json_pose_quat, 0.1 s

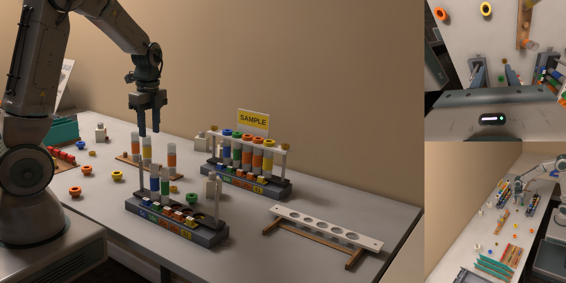R 467 27 198, 0 0 -100, 100 -3 0, 43. Base. Camera -361 -819 582, 76 56 -33, 60 -80 2
{"arm": {"position": [0.467, 0.027, 0.198], "rotation": [0.000, -0.718, -0.696, 0.001], "gripper": 0.043}, "base": [0.000, 0.000, 0.000]}

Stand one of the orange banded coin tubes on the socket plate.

{"arm": {"position": [0.498, 0.076, 0.197], "rotation": [0.003, -0.718, -0.696, -0.002]}}
